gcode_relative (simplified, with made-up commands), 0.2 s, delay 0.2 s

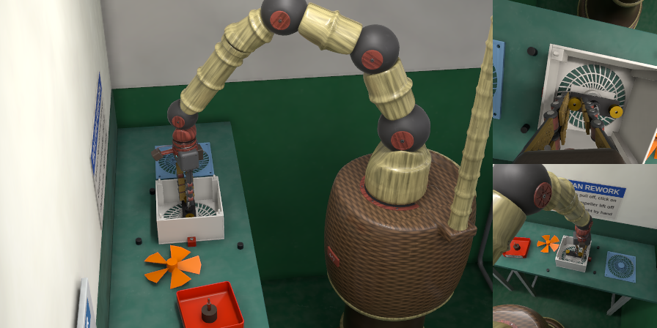R 500 -334 59, 0 1 -100, 3 100 1, 22. Base. Camera 962 1227 1344, -31 -75 -59, -92 38 0

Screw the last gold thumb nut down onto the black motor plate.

G91 G1 X0.3 Y-0.1 Z-0.1 A-0.4 B0.2 C11.2 S36.9
